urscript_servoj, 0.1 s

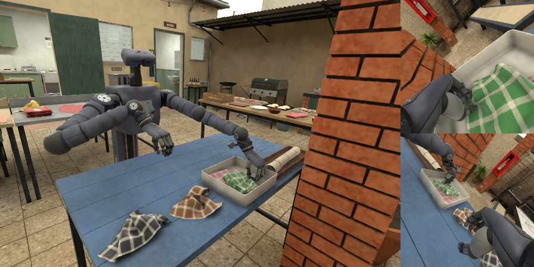R joints 60 58 -47 130 56 -82 45, 495 -192 164, 14 4 -99, 95 28 14, 37, tips 15 21 124, 21 73 125, 4 73 125, -13 73 121, -27 76 109. L joints 80 -4 -63 10 55 -48 10, 799 104 22, 0 0 -100, -99 10 0, 9, tips 15 -31 125, 21 -57 125, 3 -54 126, -12 -55 121, -28 -52 110. Torso joints 603. Base. Camera 1106 -740 529, -57 75 -32, 79 62 4
servoj([1.0535, 1.0071, -0.8191, 2.2661, 0.9753, -1.4239, 0.7828]) # right
rq_move(156) # right
set_thumb([0.015, 0.021, 0.124]) # right
set_index([0.021, 0.073, 0.125]) # right
set_middle([0.004, 0.073, 0.125]) # right
set_ring([-0.013, 0.073, 0.121]) # right
set_little([-0.027, 0.076, 0.109]) # right
servoj([1.3952, -0.0741, -1.0980, 0.1754, 0.9605, -0.8446, 0.1721]) # left
rq_move(230) # left
set_thumb([0.015, -0.031, 0.125]) # left
set_index([0.021, -0.057, 0.125]) # left
set_middle([0.003, -0.054, 0.126]) # left
set_ring([-0.012, -0.055, 0.121]) # left
set_little([-0.028, -0.052, 0.110]) # left
set_torso([0.603])
set_base([0.000, 0.000, 0.0000])

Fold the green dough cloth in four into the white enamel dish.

servoj([1.0546, 1.0046, -0.8201, 2.2631, 0.9750, -1.4246, 0.7816]) # right
set_little([-0.027, 0.076, 0.110]) # right
servoj([1.3929, -0.0825, -1.0943, 0.1521, 0.9643, -0.8328, 0.1586]) # left
rq_move(247) # left
set_thumb([0.015, -0.033, 0.124]) # left
set_index([0.021, -0.052, 0.125]) # left
set_middle([0.004, -0.048, 0.126]) # left
set_ring([-0.012, -0.050, 0.121]) # left
set_little([-0.027, -0.049, 0.110]) # left
